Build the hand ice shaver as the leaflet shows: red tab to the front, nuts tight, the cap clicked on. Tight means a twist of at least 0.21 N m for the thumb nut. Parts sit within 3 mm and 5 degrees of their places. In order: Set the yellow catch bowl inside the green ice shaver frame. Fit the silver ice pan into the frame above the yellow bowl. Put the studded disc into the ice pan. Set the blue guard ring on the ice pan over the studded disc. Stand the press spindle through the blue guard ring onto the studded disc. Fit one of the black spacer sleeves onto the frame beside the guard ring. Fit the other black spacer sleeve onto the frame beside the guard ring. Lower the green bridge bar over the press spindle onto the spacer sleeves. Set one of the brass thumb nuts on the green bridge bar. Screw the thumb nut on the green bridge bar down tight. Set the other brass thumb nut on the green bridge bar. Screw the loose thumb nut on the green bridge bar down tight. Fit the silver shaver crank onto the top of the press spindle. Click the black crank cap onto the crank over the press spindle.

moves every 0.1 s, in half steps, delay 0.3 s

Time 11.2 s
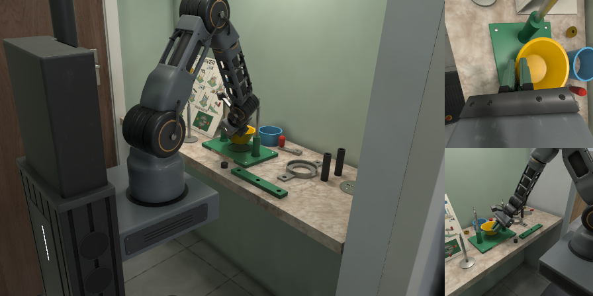C524 R509632578479573565572467561008e490525509

R498522490505500493500
R499526496
R500524500
R500518500500500500516
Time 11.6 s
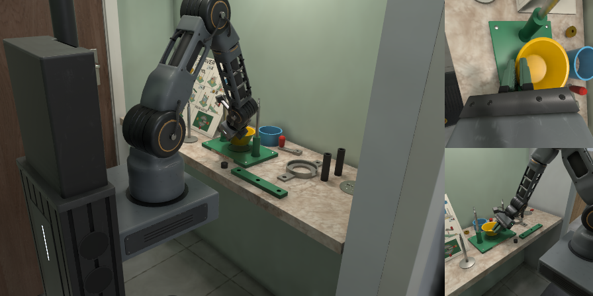C524 R508634576481572567571462560008e491525510

hold
R500502500
hold
hold
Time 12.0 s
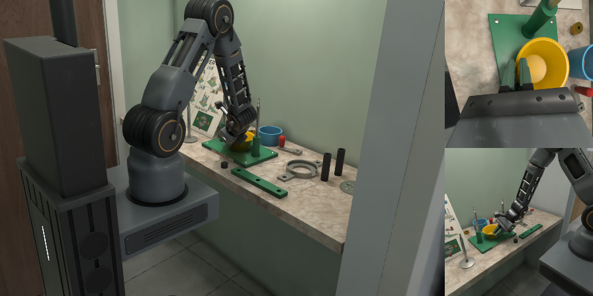C524 R508639576482572567570462560008e493528512

R500500500
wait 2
R504488486
R506474473
R512462459500498500500
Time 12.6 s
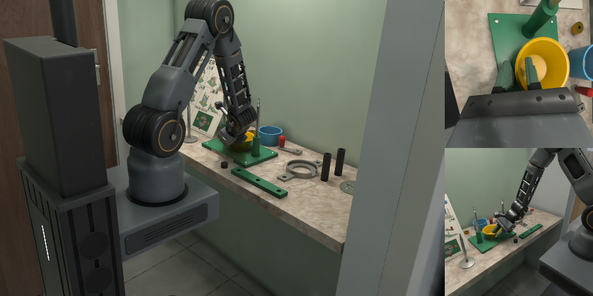C524 R508639576482572567570462560024e493528513

R516456452498496498500
R519462456496494497500
R518474464497492495500
R523484471493486493500
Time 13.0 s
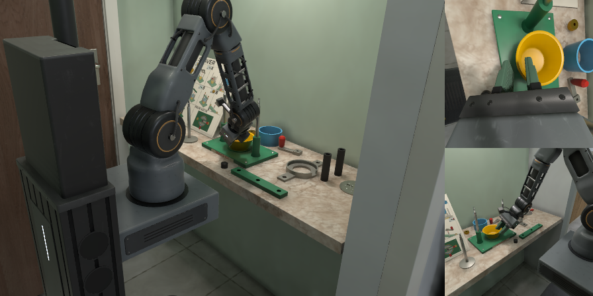C524 R510634571482572567570461560024e492524507

R529488470490480488500
R535492473486474486500
R536496475484472485500
R538498476484472483500
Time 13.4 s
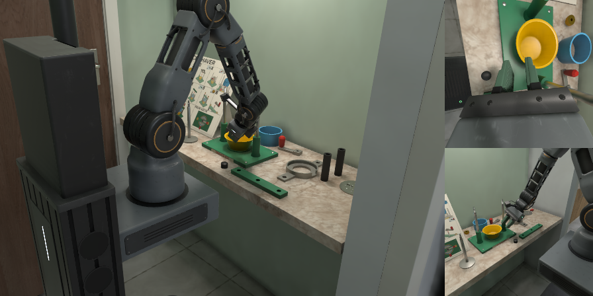C524 R515627562480575563562461567024e490520499

R540500476486472484500
R542504480486472484500
R543506484484472485500
R543506486484472485500
